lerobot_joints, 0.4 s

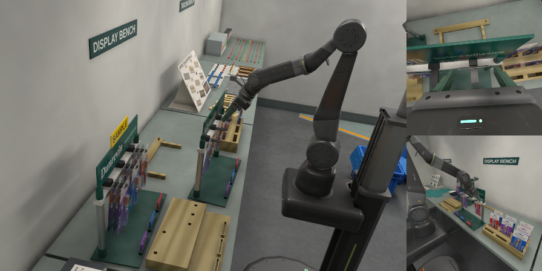R joints 12 10 110 10 29 -15, 469 -131 262, 53 -3 -85, -6 -100 -1, 91. Torso joints 524. Base. Camera 333 1250 880, 14 -87 -47, -97 -21 10
{"j1.pos": 11.6, "j2.pos": 10.0, "j3.pos": 109.7, "j4.pos": 9.9, "j5.pos": 28.6, "j6.pos": -15.5, "grip.pos": 83, "t1.pos": 524.1, "forward.pos": 0.0, "left.pos": 0.0, "turn_left.pos": 0.0}

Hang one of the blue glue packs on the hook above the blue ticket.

{"j1.pos": 23.7, "j2.pos": 6.8, "j3.pos": 105.8, "j4.pos": 18.9, "j5.pos": 38.0, "j6.pos": -32.8, "grip.pos": 83, "t1.pos": 524.1, "forward.pos": -0.1, "left.pos": 0.0, "turn_left.pos": 0.0}
